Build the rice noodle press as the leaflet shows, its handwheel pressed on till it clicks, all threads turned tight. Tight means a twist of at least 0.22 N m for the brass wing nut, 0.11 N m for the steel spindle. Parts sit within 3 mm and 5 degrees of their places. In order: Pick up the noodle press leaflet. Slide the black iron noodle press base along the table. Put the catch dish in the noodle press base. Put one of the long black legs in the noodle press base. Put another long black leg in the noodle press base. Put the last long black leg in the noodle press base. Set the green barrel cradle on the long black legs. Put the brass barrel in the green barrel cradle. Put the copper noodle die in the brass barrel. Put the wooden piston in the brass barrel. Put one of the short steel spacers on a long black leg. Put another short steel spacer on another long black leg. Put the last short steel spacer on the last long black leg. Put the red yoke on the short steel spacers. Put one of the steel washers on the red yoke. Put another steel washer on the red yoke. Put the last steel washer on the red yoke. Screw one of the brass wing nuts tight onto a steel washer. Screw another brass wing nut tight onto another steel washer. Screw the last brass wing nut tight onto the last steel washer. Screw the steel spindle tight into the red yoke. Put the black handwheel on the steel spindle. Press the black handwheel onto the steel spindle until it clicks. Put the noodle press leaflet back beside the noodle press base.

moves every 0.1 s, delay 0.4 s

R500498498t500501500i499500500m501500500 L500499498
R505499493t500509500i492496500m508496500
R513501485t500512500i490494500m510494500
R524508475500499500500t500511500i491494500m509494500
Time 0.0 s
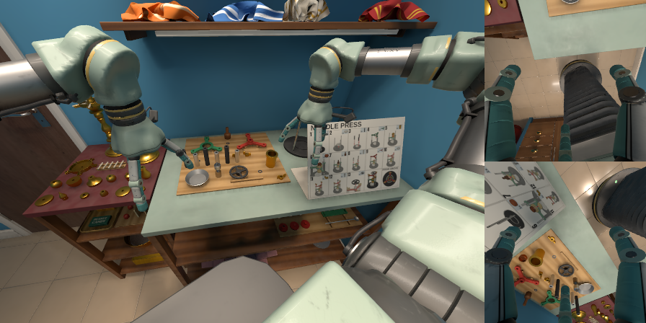C540 R551577365500600500415500447142t500418647i571541647m429541647e602513315 L447571322500600500585500553142t500582647i571459647m429459647e399521271 E468539

R533515467500498500500t500507499i491495499m509495499e533521473
R541519464500495500500t500506500i491495500m509495500e533516465
R546518465500492499500t500505500i491495500m509495500e530507458
R550514467500489499500t500506500i490494500m510494500e525497452
R556507467500486499500t500507500i490494500m510494500
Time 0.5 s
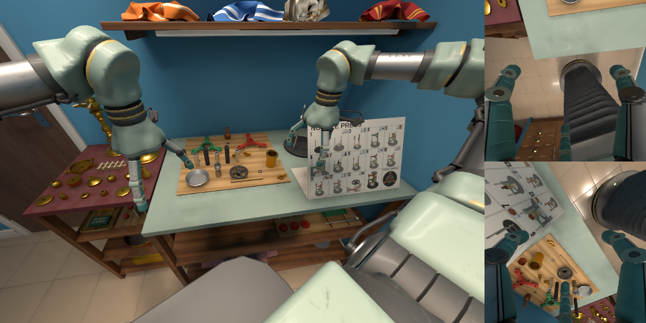C540 R556579360500600500416500446122t500431647i560534647m440534647e606515312 L447571322500600500585500553142t500582647i571459647m429459647e400521271 E468539

R563501465500483499500t500508500i490494500m510494500
R569495464500480499500t500508500i490494500m510494500
R572491464500479500500t500508500i490494500m510494500e510488437
R572487466499478500500t500508500i490494500m510494500e506491442
R571484467499477500500t500509500i489494500m511494500e502492448
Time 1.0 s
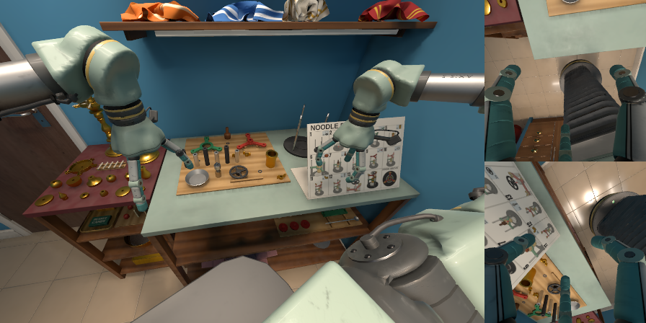C540 R576585346500600500424500435092t500441647i545526647m455526647e619518293 L447571322500600500584500553142t500582647i571459647m429459647e399521271 E468539

R571482467499477499500t500512500i490494500m510494500
R570480467500478499500t500512500i495497500m505497500 L499499499
R570478467500480499500t500512500i496498500m504498500
R570478467500481499500t500504500i496498499m504498499
R568478469500484499500t500512496i482490492m518490492
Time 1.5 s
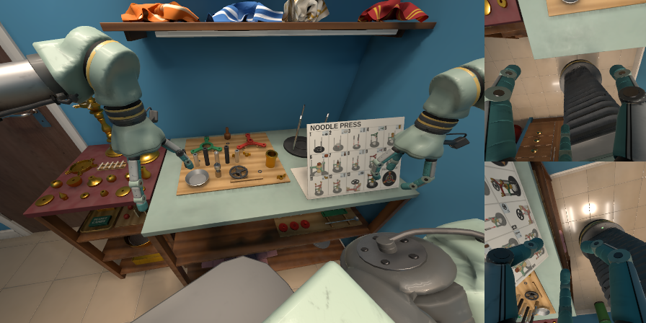C540 R606582332499600500448499415060t500455647i529517647m471517647e623513266 L447571322500600500584500553142t500582647i571459647m429459647e399521271 E468539

R564480471500487499500t500505500i499500500m500499500
R557482474500492499500t500511497i490494496m510494496e498498495
R548484478t500499501i509505503m492505503
R537487483t500498501i507504502
R526490487t500496502m492505503
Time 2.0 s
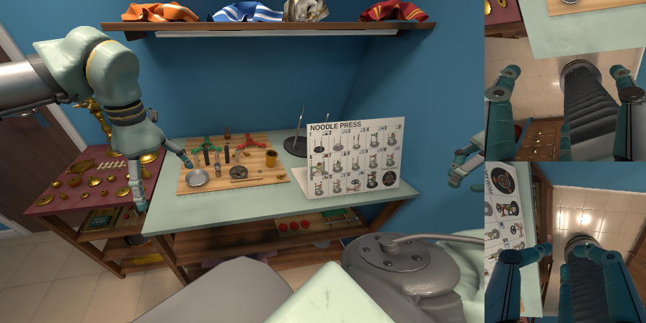C540 R636573319499600500473500404028t500472645i516510643m484510643e620508251 L447571322500600500584500554142t500582647i571459647m429459647e399521271 E468539

R515494491
hold
hold
R500498499
hold
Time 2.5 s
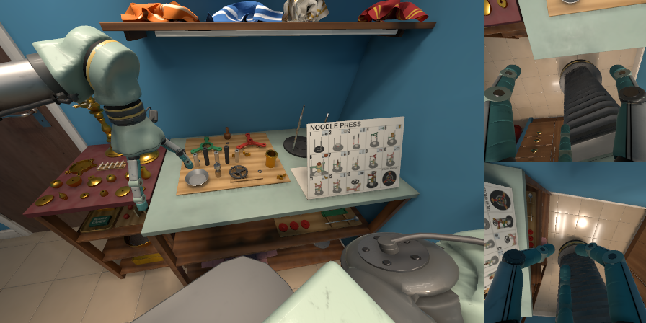C540 R654568312500600500478500403038t500472646i523514646m477514646e619507250 L447571322500600500585500553142t500582647i571459647m429459647e399521271 E468539

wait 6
R499498497
hold
hold
hold
hold
B501499503
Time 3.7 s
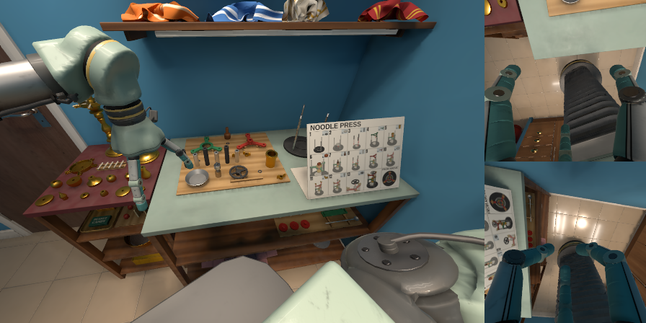C540 R655567311500600500478500403040t500472647i524514646m476514647e619507250 L447571322500600500585500553142t500582647i571459647m429459647e399521271 E468539

B507493513
B516484529
B526475547
B534469561
B540464570
B542462574
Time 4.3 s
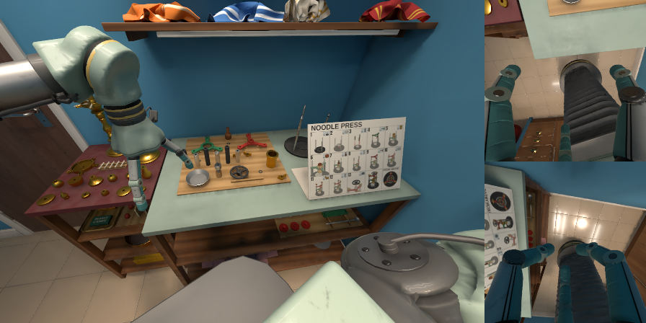C539 R655567311500600500478500403040t500472647i524514646m476514647e619507251 L447571323500600500585500553142t500582647i571459647m429459647e399521272 E468539

B540464572
B536468565
B529474553
B520481537
B509491519
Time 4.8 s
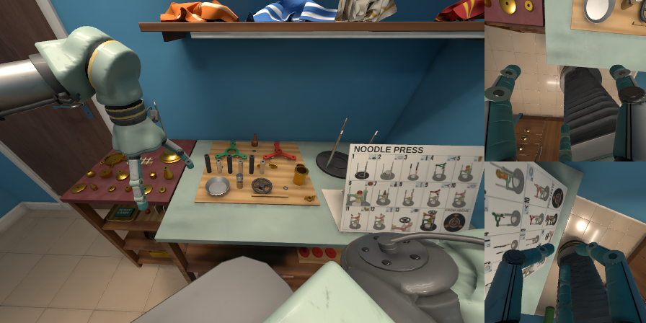C540 R655568311500600500478500403040t500472647i524514646m476514647e618507250 L447571323500600500585501553142t500582647i571459647m429459647e399521271 E468539

hold
hold
hold
hold
hold
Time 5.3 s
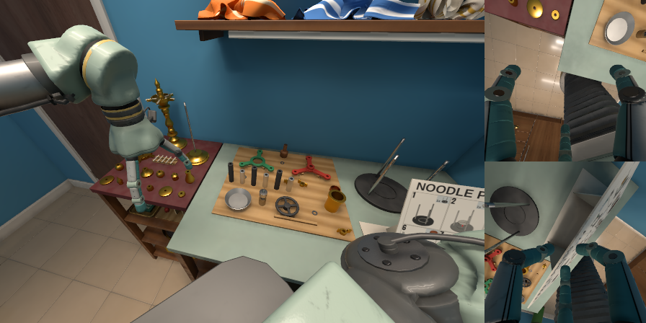C540 R654567310500600499478499403040t500472647i524514646m476514647e619506247 L446571321500600499585500553142t500582647i571459647m429459647e398521268 E468539

hold
hold
R500497496
hold
hold
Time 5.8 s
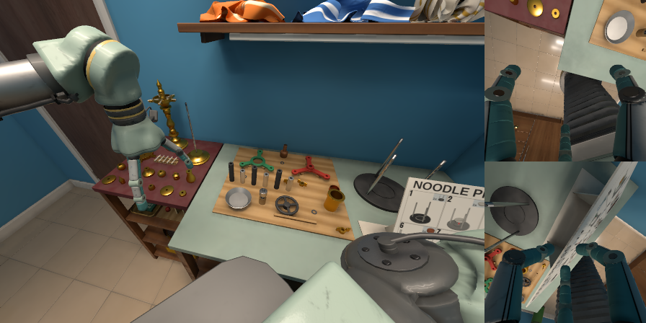C540 R655567311500600500478500403040t500472647i524514646m476514647e619507250 L447571323500600500585500553142t500582647i571459647m429459647e399521272 E468539

hold
hold
E495499
E475496
E444492
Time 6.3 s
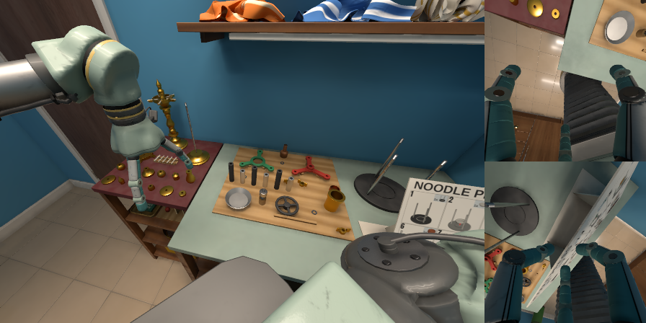C540 R655567311500600500478500403040t500472647i524514646m476514647e619506250 L447571322500600500584500553142t500582647i571459647m429459647e399521271 E468539

E408487
E379483
E362480
E362480
E378483
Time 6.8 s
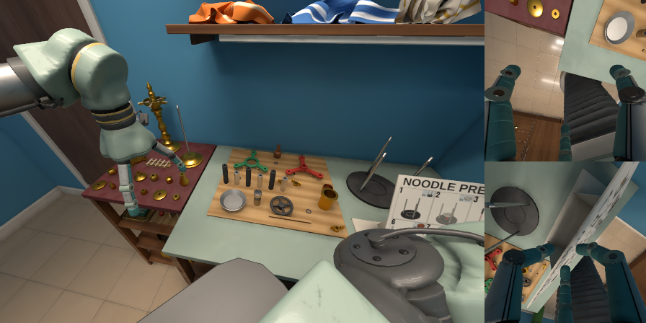C539 R648567322500600500485500401040t500472647i524514646m476514647e617507258 L440571318500600500580500559142t500582647i571459647m429459647e396521264 E463539

E409487
hold
hold
hold
hold
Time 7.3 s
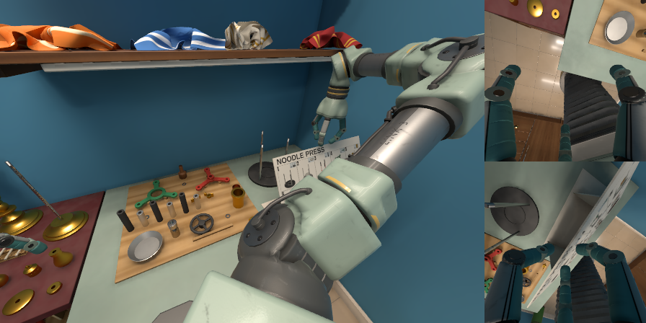C534 R563569392500600500547500412040t500472647i524514646m476514647e576509322 L398573265500600500529500596142t500582647i571459647m429459647e395524195 E427534

hold
hold
hold
R502486498
R503474498
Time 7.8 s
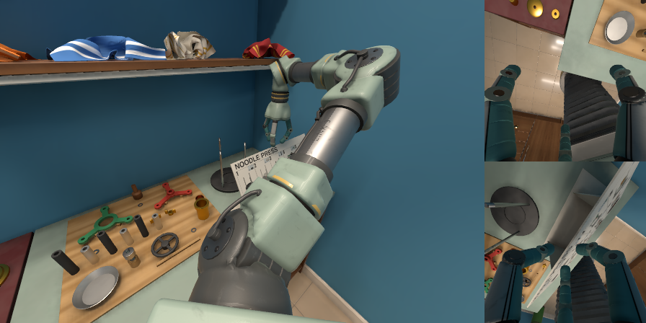C532 R531570401500600500562500422040t500472647i524514646m476514647e557509335 L393574245500600500511500599142t500582647i571459647m429459647e403524176 E416532

R504465499
R503467498
R504477499
R504490499
R504508499
R503521499
R502527498
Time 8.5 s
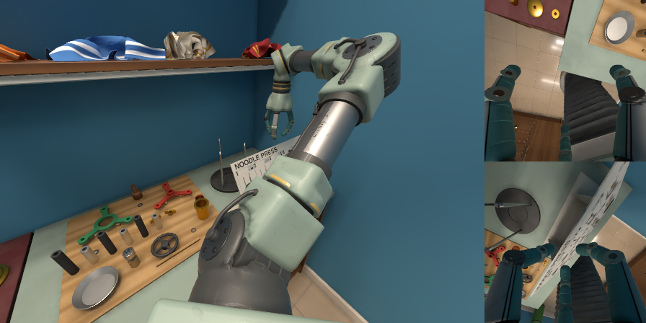C532 R532561401500600500562500422040t500472647i524514646m476514647e553505333 L393574245500600500511500599142t500582647i571459647m429459647e403524176 E416532

R501523499
R501514498
hold
hold
hold
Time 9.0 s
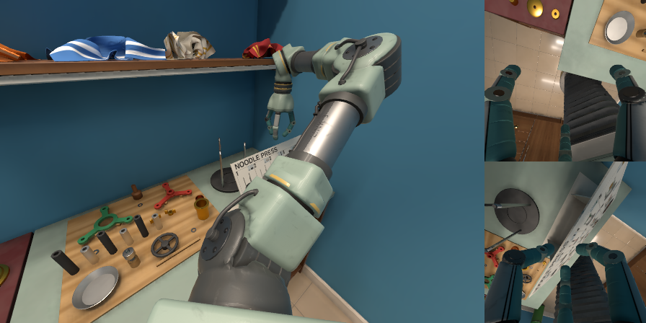C532 R533564401500600500562500422040t500472647i524514646m476514647e555506333 L393574245500600500511500599142t500582647i571459647m429459647e403524176 E416532

hold
R498506496
R495513492
R496519491
R499520493
R502520496e509515503
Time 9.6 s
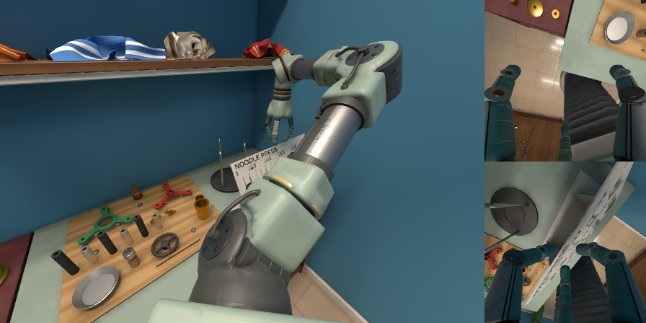C532 R533568400500600500562500422040t500472647i524514646m476514647e556508334 L393574245500600500511500599142t500582647i571459647m429459647e403524176 E416532

R502520497
R501514498
R501506498
hold
Rt500504500i497498500m504498500
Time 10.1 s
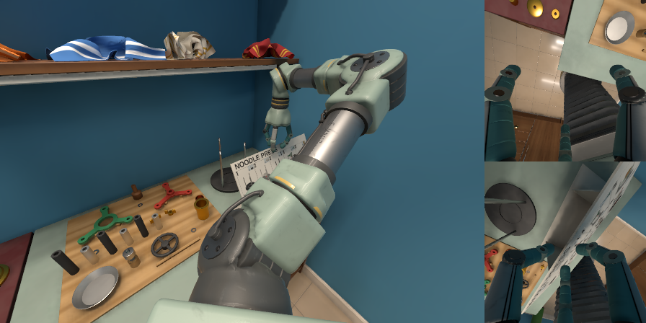C532 R532575398500600500562500422040t500472647i524514646m476514647e559511333 L393574245500600500511500599142t500582647i571459647m429459647e403524176 E416532

Rt500505500m504497500
Rt500505500i496498500m504497500
Rt500505500i496498500m505497500
Rt500505500i496498500m505497500
R501499499t500505500i496498500m505497499
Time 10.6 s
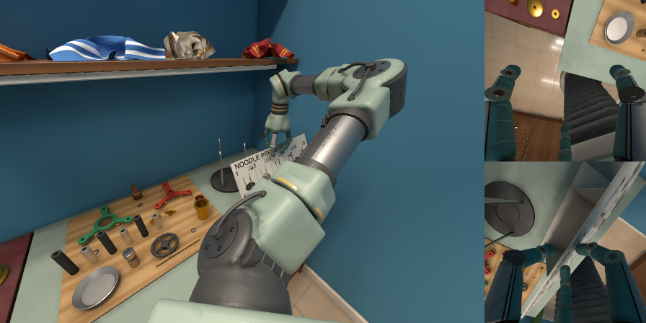C532 R532579398500600500562500422038t500473647i523514646m477514647e561514334 L393574245500600500511500599142t500582647i571459647m429459647e403524176 E416532

Rt500505500i496498500m505496499
Rt500505500i496498500m505496499
Rt500505500i496497500m504497500
Rt500505500i496497500m504497500
Rt500504500i496497500m504497500
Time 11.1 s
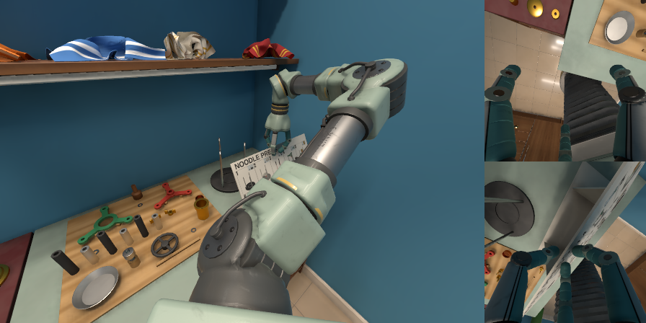C532 R532579398500600500562500422023t500481647i518511646m483510647e561514334 L393574245500600500511500599142t500582647i571459647m429459647e403524176 E416532

Rt500500499i496497500
Rt500504498i497497498m504497497
Rt500509495i491494494m510493493
Rt500514493i486491490m514490490
Rt500514493i487491491m513490491
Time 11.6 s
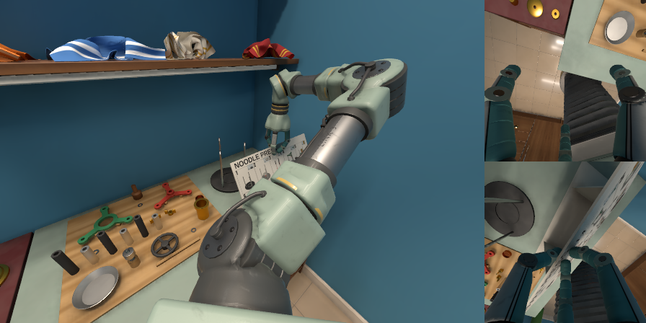C532 R532579398500600500562500422013t500487647i513508647m488508648e561514334 L393574245500600500511500599142t500582647i571459647m429459647e403524176 E416532

Rt500514493
Re491487499
Re483476498
Re474466497
Re470466498
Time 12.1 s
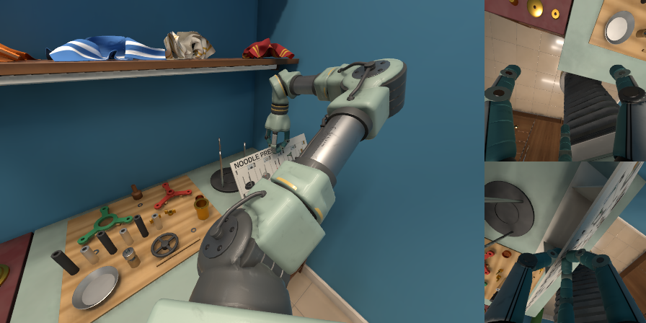C532 R532579398500600500562499422004t500488646i506506644m494506644e561514334 L393574245500600500511500599142t500582647i571459647m429459647e403524176 E416532

Re467467499
Re465470500
Re463473502
Re461476503
Re459479505
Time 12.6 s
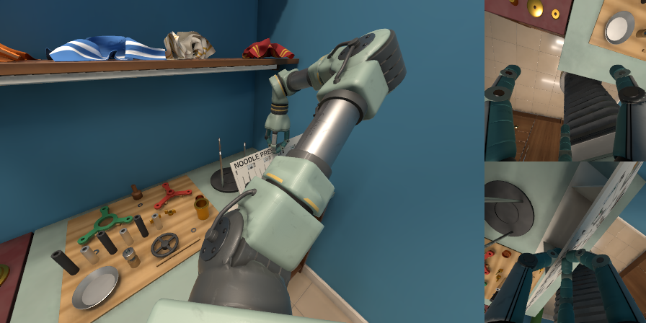C532 R532579398501600499562499422003t500488646i506506644m495506644e554504333 L393574245500600500511500599142t500582647i571459647m429459647e403524176 E416532

Re458482506
Re458485508
Re458489509
Re457492510
Re457496511
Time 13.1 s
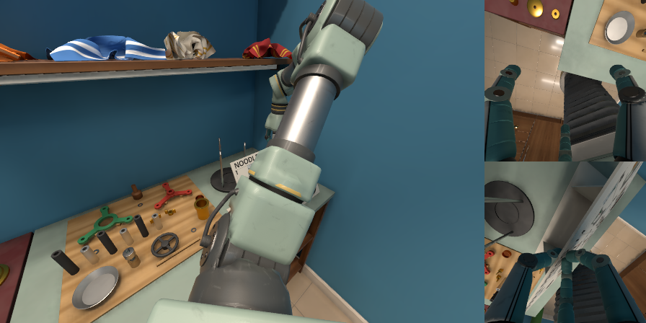C532 R532579398501600499562499422003t500488646i506506644m495506644e538493333 L393574245500600500511500599142t500582647i571459647m429459647e403524176 E416532

Re457499512
Re457502513
Re458505514
Re458508515
Re458512516
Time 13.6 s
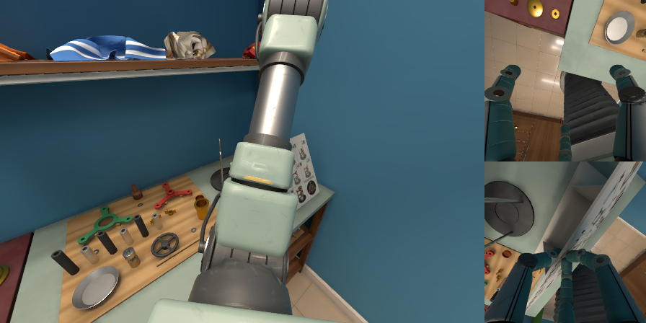C532 R532579398501600500562499422003t500488646i506506644m495506644e520487336 L393574245500600500511500599142t500582647i571459647m429459647e403524176 E416532

Re459515517
Re460519518
Re461523519
Re462527519
R502499497e468526517
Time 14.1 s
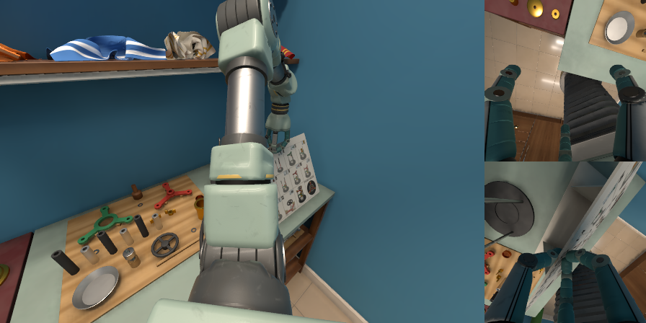C532 R532579398501600500562499422003t500488646i506506644m495506644e502489342 L393574245500600500511500599142t500582647i571459647m429459647e404524176 E416532

R505496494e480516510
R509493489e493504502
R514489482e502493495
R518487477e506488491
R521485473e508486490
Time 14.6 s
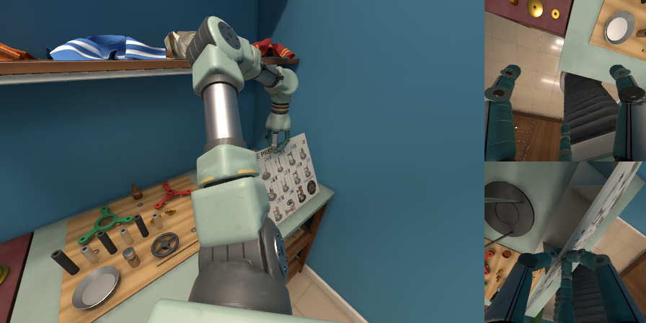C532 R533579398501600500562499422003t500488646i506506644m495506644e487498349 L393574245500600500511500599142t500582647i571459647m429459647e404524176 E416532

R522486472e506489492
R523487471e506491492
R522489472e507491492
R521490474e509490492
R518491477e508491493
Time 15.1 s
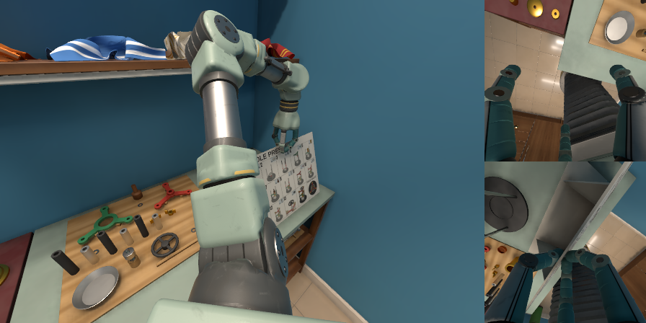C532 R538575391500600500562500422002t500489646i506506644m495506644e486496348 L393574245500600500511500599142t500582647i571459647m429459647e403524176 E416532

R513490484
R507489491m510492493
R503487496
R502487498
R502487498
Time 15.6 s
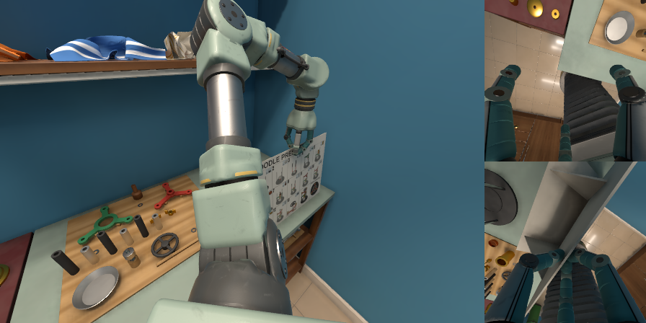C532 R547571380500600500562500422001t500491645i506506643m495505644e490492344 L393574245500600500511500599142t500582647i571459647m429459647e403524176 E416532

R502487498
R502487498
R502488497
hold
hold
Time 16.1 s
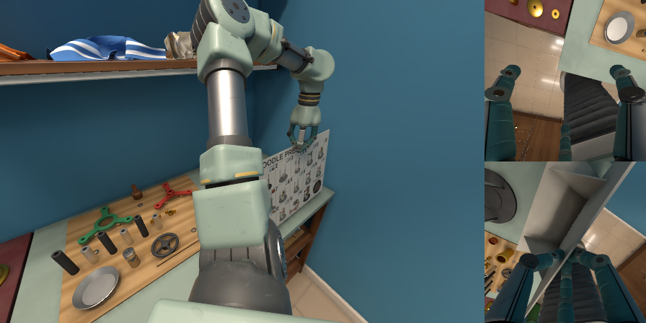C532 R548567378500600500562500422001t500491645i506505643m495505644e491490342 L393574245500600500511500599142t500582647i571459647m429459647e403524176 E416532

hold
R502498497500507500500
R503498495500515500500e492508508
R503498494500523500500e490512511
R503498495500525501500e490513512
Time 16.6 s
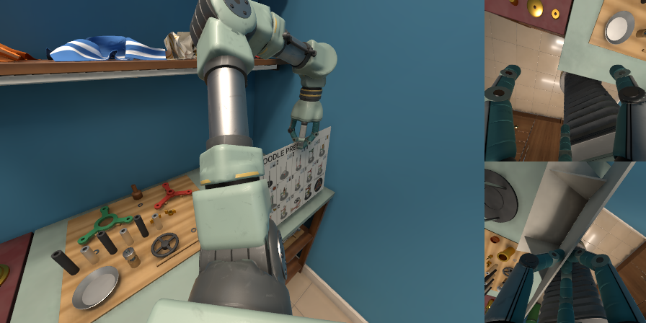C532 R548564378500600500562500422001t500491645i506505643m495505644e492488340 L393574245500600500511500599142t500582647i571459647m429459647e403524176 E416532

R503498498500525500500
R503498500500525500500
R504497502501525500500
R503498503501525500500
R504497504501524500500
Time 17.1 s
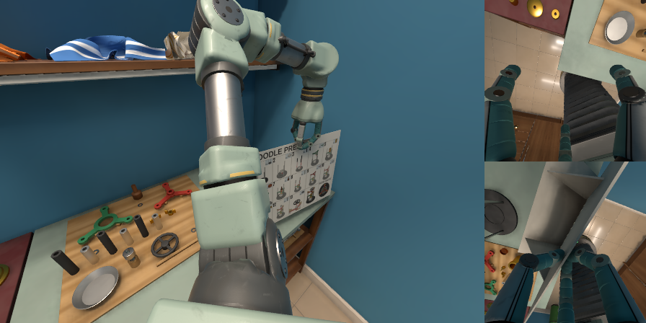C532 R549564376500600500541500409001t500491645i506505643m495506644e489491343 L393574245500600500511500599142t500582647i571459647m429459647e403524176 E416532

R503498505500524500500e496518515
R504498506500524500500
R504498508500525500500
R504498509501525500500
R504498510501525500500
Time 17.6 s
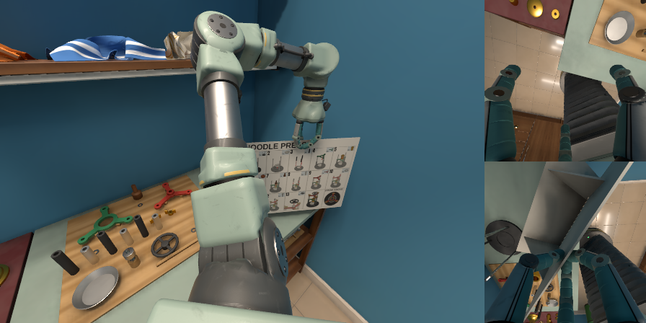C532 R550564378500600500506500400001t500491645i506505643m495505644e487496348 L393574245500600500511500599142t500582647i571459647m429459647e403524176 E416532

R504498511500525500500
R504497513500524500500e503520515
R504498515500524501500
R505498517501524500500
R505498520501525500500
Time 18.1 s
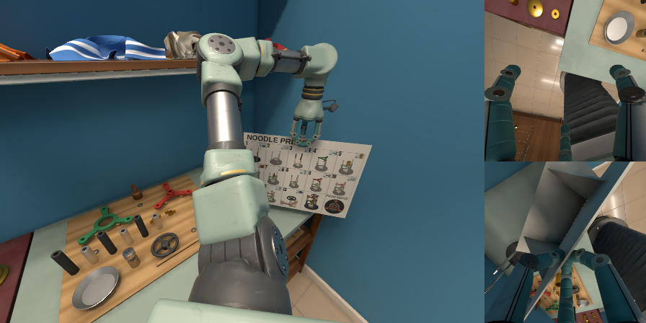C532 R551564382500600500470500405001t500491645i506505643m495505644e487503353 L393574245500600500511500599142t500582647i571459647m429459647e403524176 E416532

R506498522501524500500e512512508
R506498524500522500500e516506505
R506498523500518500500e517503503
R505500518500513500500e513504503
R504503513501508500500e508504503
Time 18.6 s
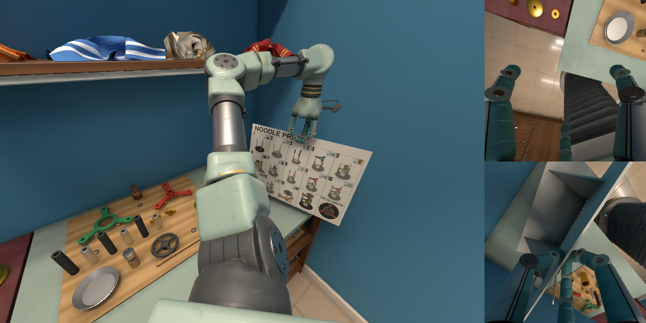C532 R553564390500600500438500421001t500491645i506505643m495505644e490511359 L393574245500600500511500599142t500582647i571459647m429459647e403524175 E416532

R502508507e503503502
R502511502e500502501
R501512499e499502501
R502511499e499501501
R505507502e505500501
